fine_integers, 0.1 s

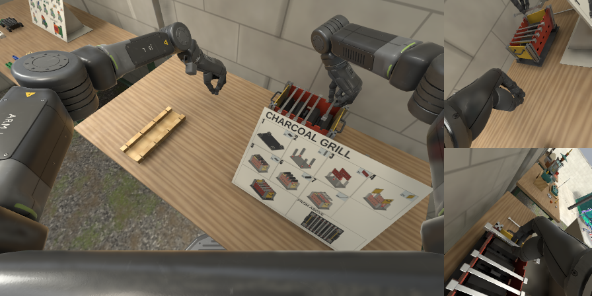R 544 -381 979, 0 -1 -100, -55 -84 0, 4, tips 16 35 125, 25 54 126, 6 53 126, -10 43 56, -22 42 51. L 607 23 967, 0 0 -100, -31 95 0, 0, tips 14 -40 124, 23 -48 125, 6 -50 125, -10 -41 61, -22 -40 55. Base. Head 0 58. Camera 64 -1 1457, 53 0 -85, 0 -100 0
54393,-38083,97904,30068,-8921,85,380,1589,3470,12457,2469,5398,12588,639,5301,12595,-986,4274,5588,-2189,4176,5099,60747,2316,96727,-4918,31013,-75,0,1402,-4017,12396,2329,-4765,12476,616,-4980,12468,-963,-4085,6082,-2160,-3955,5544,0,0,0,13,10132

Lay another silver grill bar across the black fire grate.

54292,-35960,96088,29908,-9482,79,0,1711,4411,12220,2320,4873,12357,582,4713,12304,-999,4214,5605,-2155,4181,5111,60749,2304,96731,-4916,31009,-70,0,1404,-4400,12222,2355,-4959,12473,604,-4782,12423,-970,-4099,6104,-2136,-3957,5544,5,20,-1,12,10126
